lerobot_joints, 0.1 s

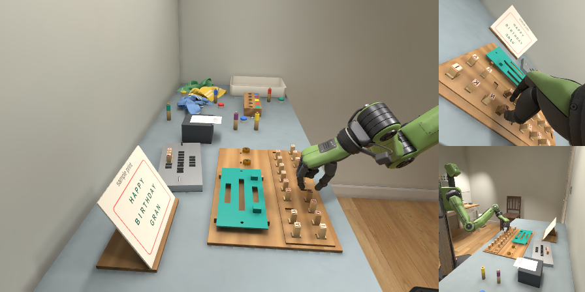R joints 20 33 110 -105 32, 500 -413 61, -12 -20 -97, 76 -65 4, 13, tips 15 27 125, 15 66 126, 6 44 75, -10 40 66. Torso joints 616. Base. Camera 1099 -21 482, -55 -72 -42, -80 60 3
{"j1.pos": 19.6, "j2.pos": 33.4, "j3.pos": 110.3, "j4.pos": -105.0, "j5.pos": 31.9, "grip.pos": 13, "thumb_x.pos": 14.6, "thumb_y.pos": 27.3, "thumb_z.pos": 124.6, "index_x.pos": 14.9, "index_y.pos": 66.5, "index_z.pos": 125.7, "middle_x.pos": 6.5, "middle_y.pos": 43.8, "middle_z.pos": 74.5, "ring_x.pos": -9.8, "ring_y.pos": 40.2, "ring_z.pos": 66.1, "t1.pos": 616.2, "forward.pos": 0.0, "left.pos": 0.0, "turn_left.pos": 0.0}

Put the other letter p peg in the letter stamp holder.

{"j1.pos": 17.7, "j2.pos": 33.3, "j3.pos": 109.6, "j4.pos": -102.4, "j5.pos": 33.4, "grip.pos": 13, "thumb_x.pos": 14.8, "thumb_y.pos": 28.1, "thumb_z.pos": 124.6, "index_x.pos": 14.8, "index_y.pos": 66.6, "index_z.pos": 125.7, "middle_x.pos": 6.4, "middle_y.pos": 43.9, "middle_z.pos": 74.5, "ring_x.pos": -9.8, "ring_y.pos": 40.2, "ring_z.pos": 66.2, "t1.pos": 616.2, "forward.pos": -0.3, "left.pos": 0.0, "turn_left.pos": 0.0}
